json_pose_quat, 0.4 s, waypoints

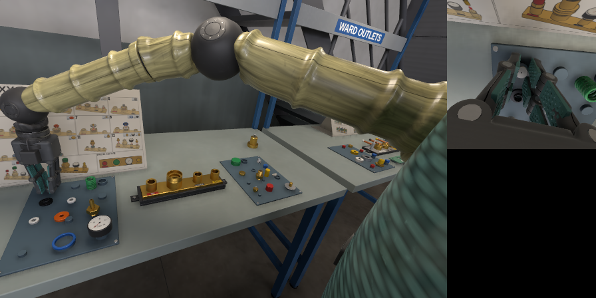R 837 315 912, -1 1 -100, -39 -92 -1, 16. Camera 181 255 1334, 66 -60 -45, -61 -78 14
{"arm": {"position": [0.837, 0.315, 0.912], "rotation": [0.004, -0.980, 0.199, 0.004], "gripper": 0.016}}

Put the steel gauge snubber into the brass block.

{"arm": {"position": [0.837, 0.316, 0.916], "gripper": 0.009}}
